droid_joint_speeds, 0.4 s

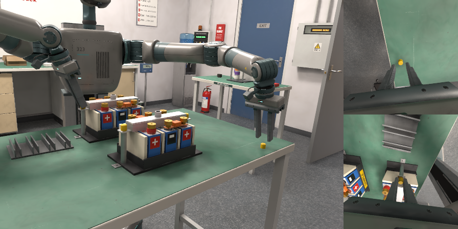R joints 118 46 -113 136 -70 53 -21, 403 -108 133, -7 37 -92, -98 -21 -1, 17. L joints 94 37 -104 50 -93 90 -62, 754 493 50, -6 25 -97, -96 -26 0, 37. Torso joints 650. Base. Camera 1440 -287 378, -85 46 -26, 47 88 5

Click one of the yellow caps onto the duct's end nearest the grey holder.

[-0.02, 0.00, -0.01, 0.00, -0.03, -0.01, 0.01, 1.00, 0.00, -0.01, 0.00, -0.02, 0.00, 0.00, -0.01, 0.71, -0.001, 0.000, 0.000, 0.000]
